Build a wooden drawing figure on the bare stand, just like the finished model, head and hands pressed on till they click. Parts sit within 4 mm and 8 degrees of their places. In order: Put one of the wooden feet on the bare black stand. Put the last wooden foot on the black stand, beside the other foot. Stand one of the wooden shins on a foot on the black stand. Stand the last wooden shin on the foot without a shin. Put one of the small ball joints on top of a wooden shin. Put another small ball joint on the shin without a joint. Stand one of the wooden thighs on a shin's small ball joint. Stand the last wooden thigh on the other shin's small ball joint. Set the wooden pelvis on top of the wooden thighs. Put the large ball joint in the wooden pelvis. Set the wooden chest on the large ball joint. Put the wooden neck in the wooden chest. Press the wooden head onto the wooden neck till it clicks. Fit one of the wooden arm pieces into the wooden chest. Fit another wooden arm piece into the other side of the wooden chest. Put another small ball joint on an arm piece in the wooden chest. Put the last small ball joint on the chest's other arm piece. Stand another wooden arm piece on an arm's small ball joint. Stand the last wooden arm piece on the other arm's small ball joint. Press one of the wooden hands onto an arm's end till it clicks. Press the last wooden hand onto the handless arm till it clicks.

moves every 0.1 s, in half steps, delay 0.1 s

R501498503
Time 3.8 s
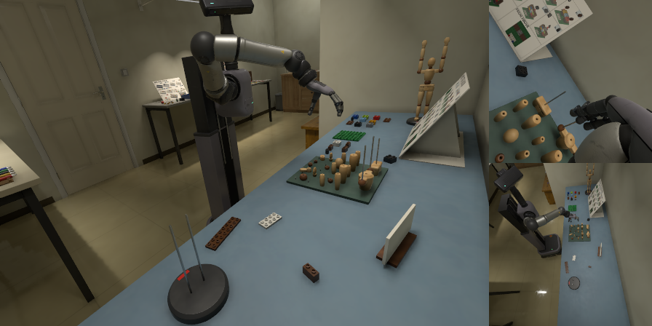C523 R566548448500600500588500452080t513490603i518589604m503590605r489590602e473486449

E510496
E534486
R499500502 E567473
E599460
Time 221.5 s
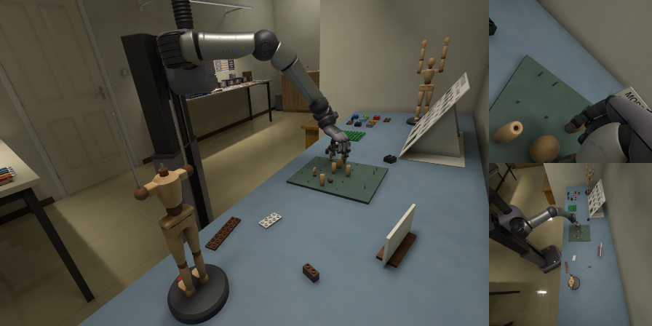C523 R580590445500600500545500411024t512514605i513564606m506537562r491534555e519490454

R498526504
R498524504
R499516502
R499508502
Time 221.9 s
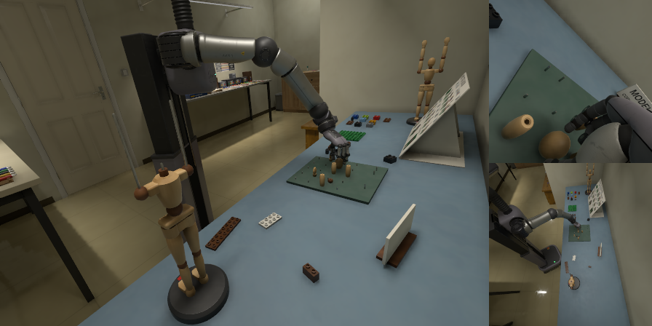C523 R580593446500600500545500411024t512514605i513564606m506537562r491534555e519495455

hold
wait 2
Rt500506500i500493500
hold
Rt500506500i500493500
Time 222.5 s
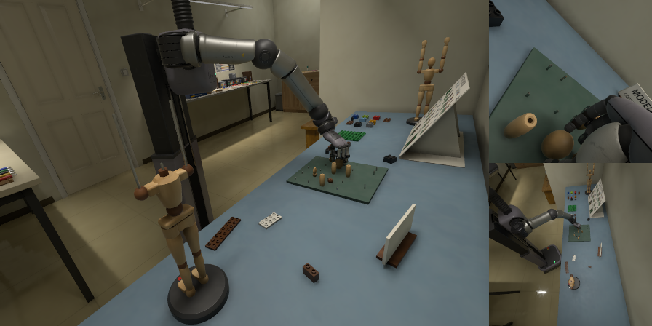C523 R580594446500600500545500411018t512518605i513560606m506537562r491534555e518496455

Rt500505500i500493500
Rt500501499i500497499
Rt501505499i501493498m500499499
Rt501510498i502489497m500500497r500500497
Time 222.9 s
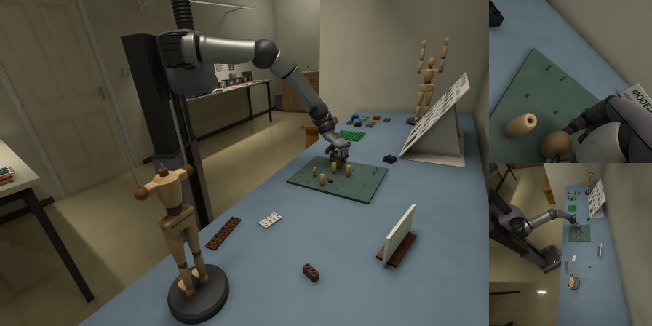C523 R580594446500600500545500411015t512519605i512557606m506537562r491534555e518496455

Rt501511498
R497496501i501489497m500500497
R497492501m500500497r500500498
R499486502r500500498
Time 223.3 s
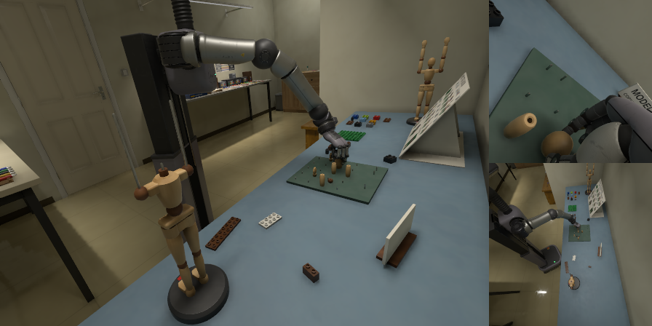C523 R580594446500600500545500411013t513520605i513556605m506537559r491534552e519495455

R499476502m500500497r500500498
R499472502
R497474501t500511497m500500498r500501498
R499482502m500500498
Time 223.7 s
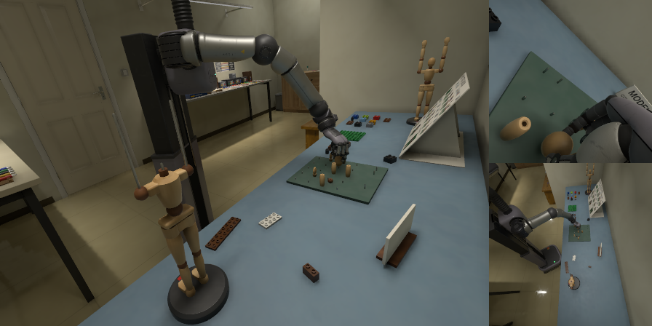C523 R580590446500600500545500411013t513520605i512556605m506537556r491534550e519491454

R497490501
R500494500m500500498r500501498
hold
hold
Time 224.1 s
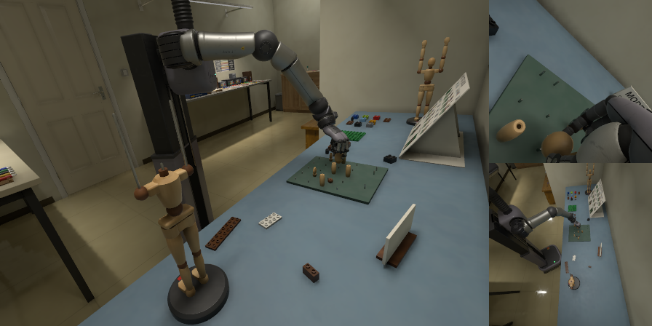C523 R580588446500600500545500411013t512520604i512556605m506537554r491536548e519490454

hold
R496492500e500488506
R493486497
R484472491
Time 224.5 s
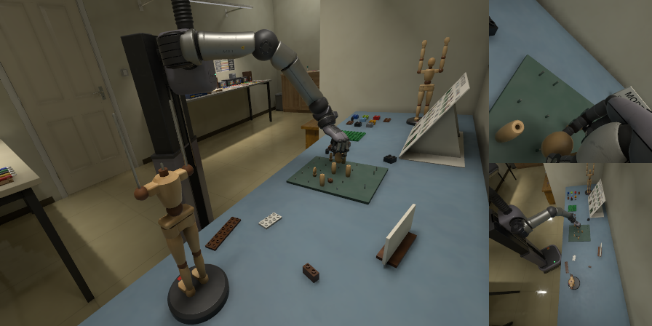C523 R580588445500600500545500411013t512520604i512556605m506537553r491536547e519488455

R471460481500502500500
R454446470502506501500
R438438457502512501500
R425436447502520501500
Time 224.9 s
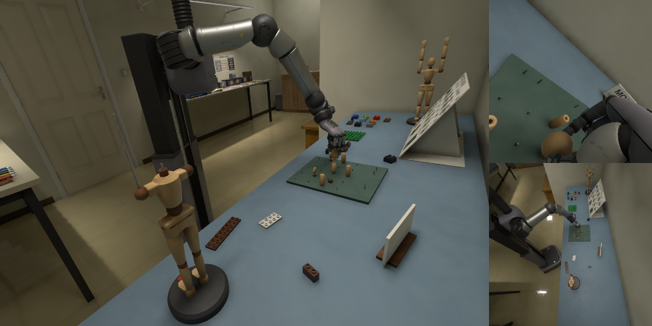C523 R573579440500600500542500409013t512520604i512556605m506537553r491536547e519475453

R415438438500528500500e480412485
R411442432500536500500e475420481
R411444428501542503500e474428474
R410448425501544503500e472436464
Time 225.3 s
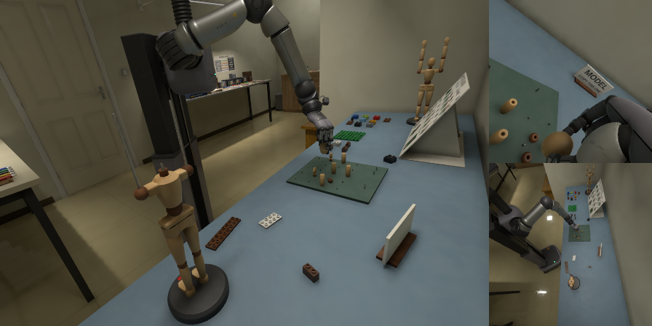C523 R556567426500600501519501402013t512520604i512556605m506537553r491536547e514460449

R409448427501546503500
R407450426502546501500
R409448427502546501500
R410448425500546500500
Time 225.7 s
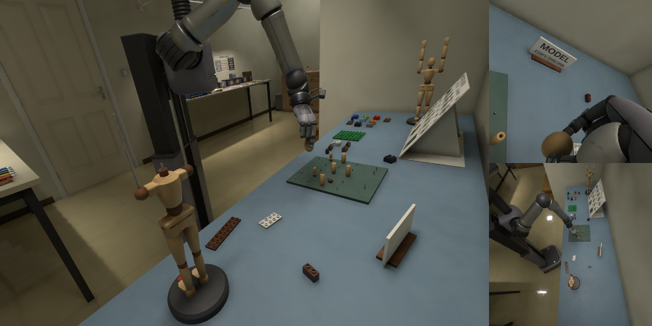C523 R541559414501600502494502400013t512520604i512556605m506537553r491536547e508449441

R409448427499546502500
R409450427499546502500e450454453
R409450427502542501500e446456453
R410452425502538501500e441458454
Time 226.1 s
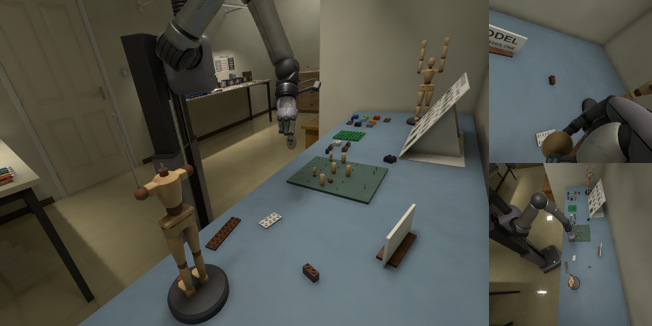C523 R525550400501600502466503406013t512520604i512556605m506537553r491536547e499440432

R410452425502536501500e437462454
R411454423499532502500
R411454423499528502500
R411454423500526500500
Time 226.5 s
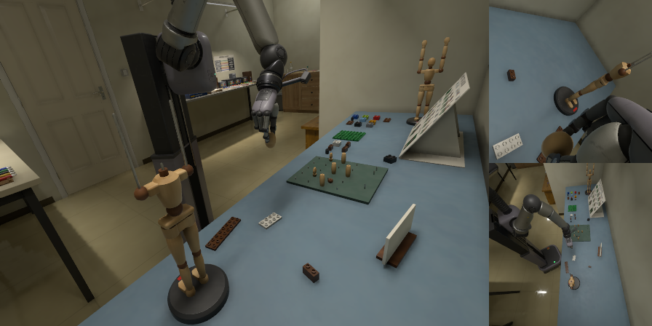C523 R507541384502600503446503416013t512520604i512556605m506537553r491536547e487433424

R413454424500526500500
R411454423500524500500
R411456423500524500500
R411456423500524500500e447486486
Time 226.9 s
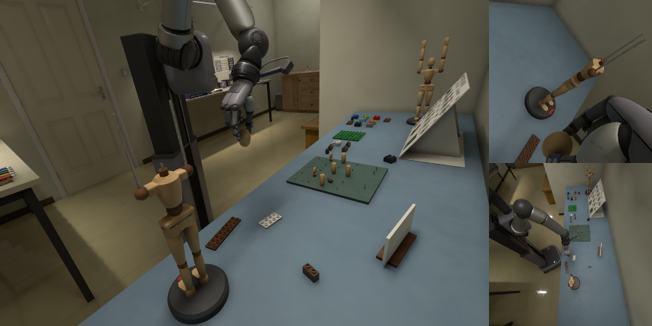C523 R490533369503600503433505426013t512520604i512556605m506537553r491536547e473429418

R412456421499526502500e471490501
R413454422499526502500e492494508
R415454423499526502500e492498499
R413454422500526500500e489502489
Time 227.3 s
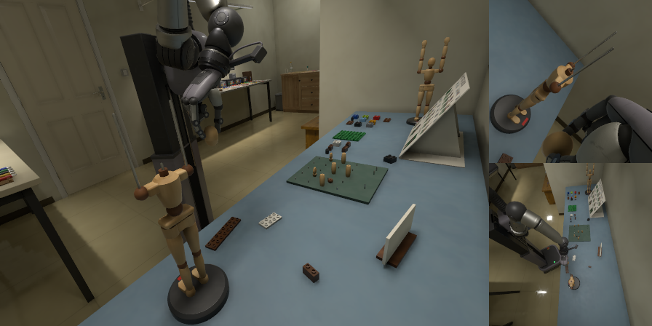C523 R476526357504600503423505436013t512520604i512556605m506537553r491536547e468427418

R416454421500526500500e477508477
R430458418500526500500e472516464
R447464419497528501500
R472476423497530501500
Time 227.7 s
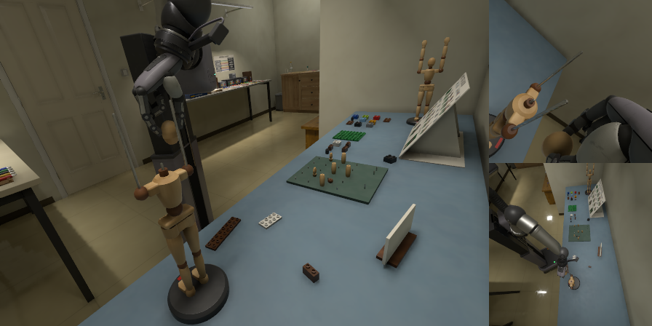C523 R463518342505600503414506450013t512520604i512556605m506537553r491536547e463430412

R493488430499530502500
R511498444500526500500
R518506458500520500500
R516508477498512499500
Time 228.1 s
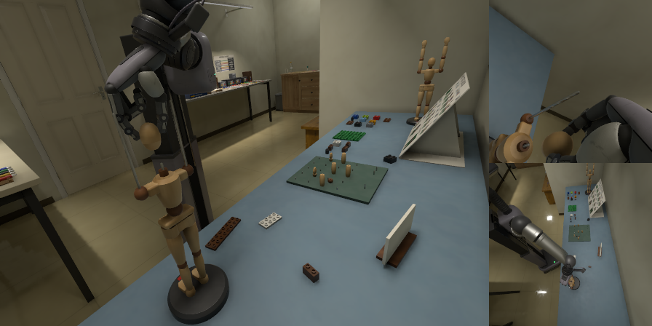C523 R464518329505600502406506466013t512520604i512556605m506537553r491536547e464438403

R510506491
R504504500498502499500
R502500501
hold
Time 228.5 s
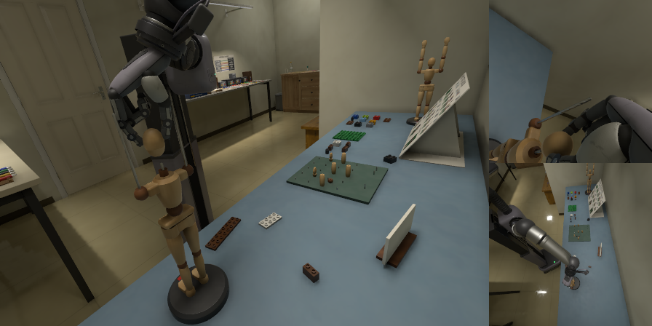C523 R465518329505600502406506467013t512520604i512556605m506537553r491536547e465440402

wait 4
R500498504
hold
hold
hold
R500502504498500499500
R500506504496500498500
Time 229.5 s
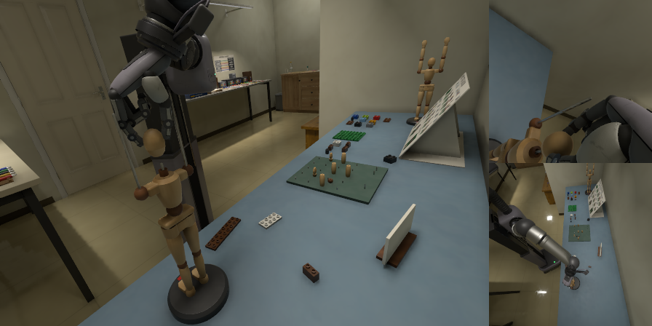C523 R465519329505600502406506467013t512520604i512556605m506537553r491536547e465440402

R500512506494500498500
R500514506494500498500
R500514504
R501512503
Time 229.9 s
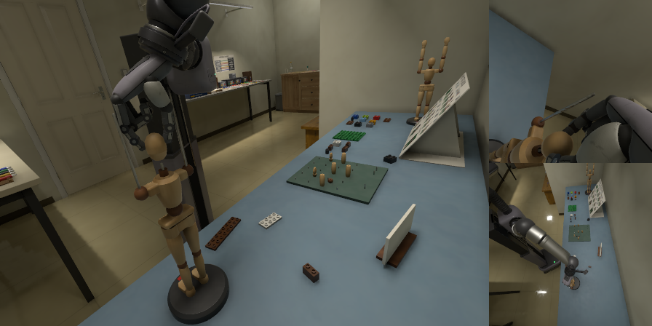C523 R465521329507600499406506467013t512520604i512556605m506537553r491536547e465439402

R501508503497500501500
R501506503
hold
hold
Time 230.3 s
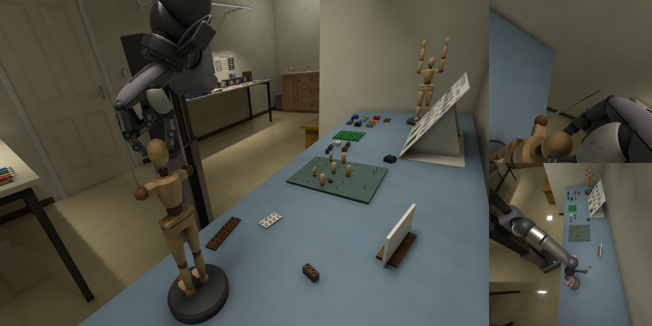C523 R465523329506600497406505467013t512520604i512556605m506537553r491536547e466440402

hold
R499500502t500513497i502487497m500501500
R499502502t500519495i503481494
R499506502t501520494i504480493
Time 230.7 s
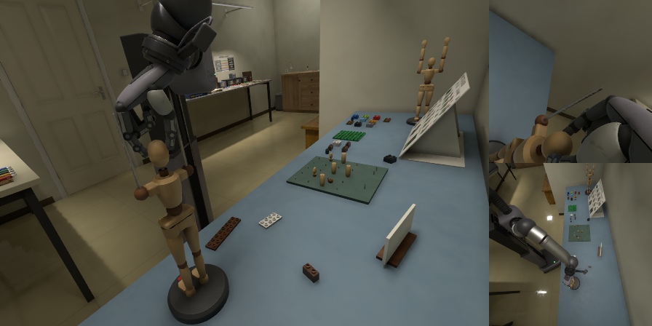C523 R465523329506600497406505467013t512521604i512556606m506538553r491536547e466440402

R501508503t502521494i504479493
R501510503
R501508503
R499510502
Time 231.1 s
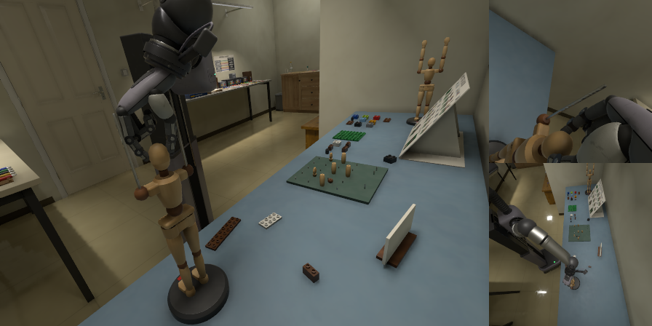C523 R465524329506600497406505467013t511521604i515556606m506538553r491536547e466441401

R500512500
R500514500
hold
Rt504521494
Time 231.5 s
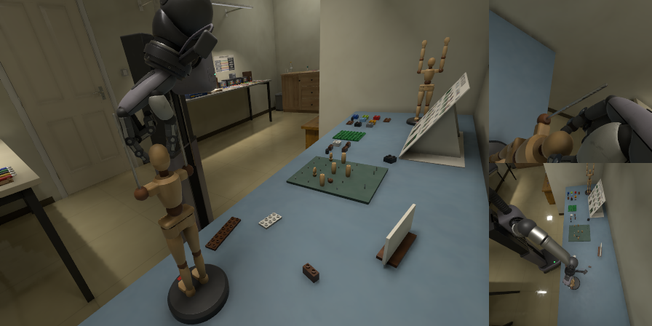C523 R465525329506600497406505467013t511521604i515556606m506538553r491536547e466441401

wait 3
R501508503t505521494
R501506503
R499502502
R499498502
R499496502
R501494503t506521493
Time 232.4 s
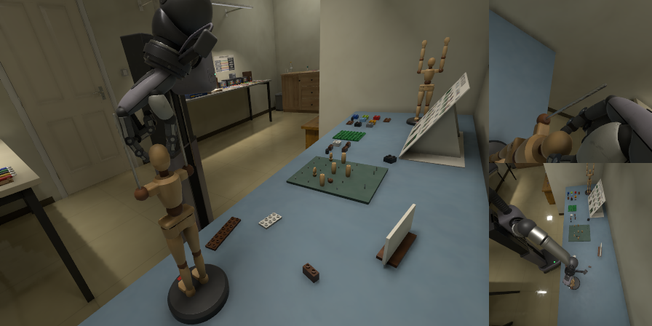C523 R465525329506600497406505467013t512521604i515555606m506538553r491536547e466441401

R501494503
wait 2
R501498503
R499502502
hold
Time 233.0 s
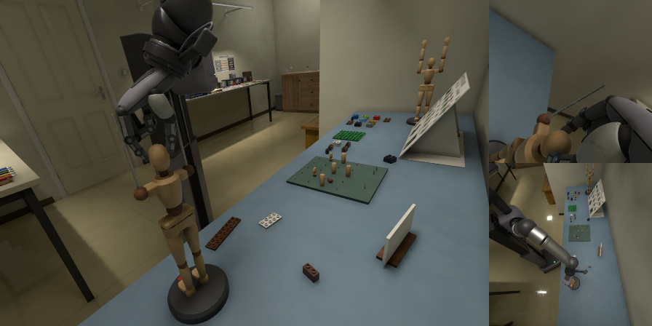C523 R465524329506600497406505467013t513521604i515556606m506538553r491536547e466441401

R499502502t504516496i500483494
Rt501505499i499494499
R501502503t500499500i500501500
Rt501498500i501502500
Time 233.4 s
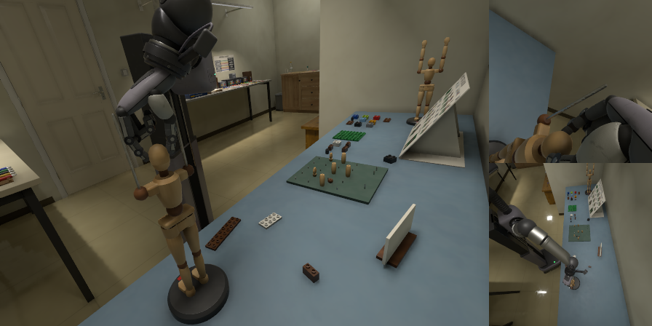C523 R465525329506600497406505467015t512520604i514557606m506538553r491536547e466441401

Rt501498500i501504500
Rt501497500i501504500
Rt501493500i500508500m500499504r500499504
Rt500495500i499505500m500500505
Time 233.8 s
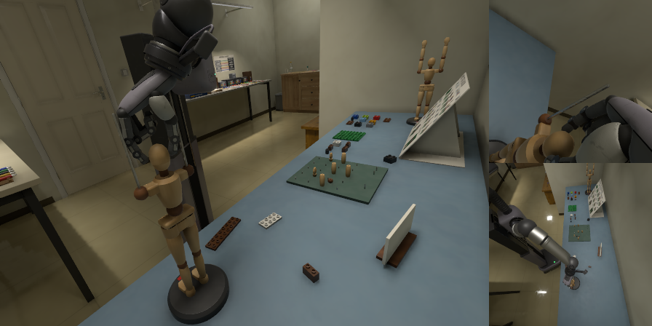C523 R465525329506600497406505467023t513515605i515563606m506537555r491535549e466441401

Rt500497500i498503499r500499504
Rt499500500m499500505r500499504
Rr500499504
R499494502i499500500m500499504
